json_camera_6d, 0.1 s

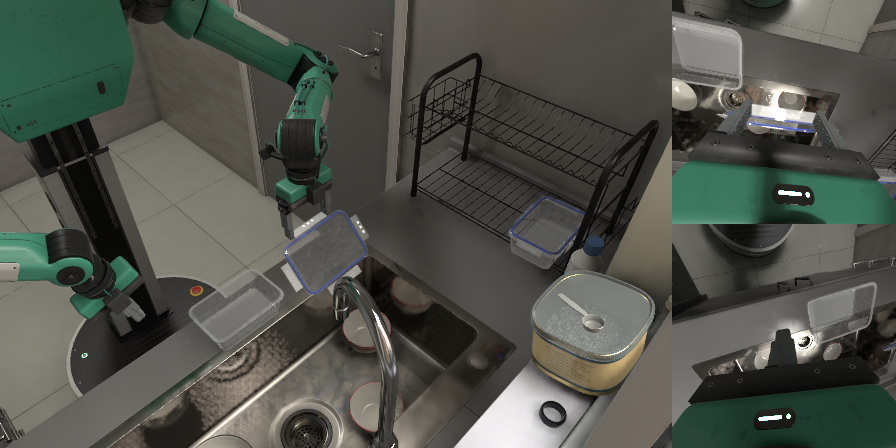R -377 169 1021, 23 56 80, 69 -67 28, 0. L -60 -6 1141, 3 73 68, 71 -49 49, 91. Camera 963, -2 -73 -68
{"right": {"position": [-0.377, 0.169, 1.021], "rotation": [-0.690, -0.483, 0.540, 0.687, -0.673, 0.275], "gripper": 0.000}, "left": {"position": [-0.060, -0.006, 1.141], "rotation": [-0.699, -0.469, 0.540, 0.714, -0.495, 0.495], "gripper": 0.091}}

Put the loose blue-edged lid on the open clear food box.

{"right": {"position": [-0.377, 0.169, 1.021], "rotation": [-0.690, -0.483, 0.540, 0.687, -0.673, 0.276], "gripper": 0.000}, "left": {"position": [-0.101, 0.021, 1.113], "rotation": [-0.698, -0.470, 0.541, 0.715, -0.492, 0.496], "gripper": 0.070}}
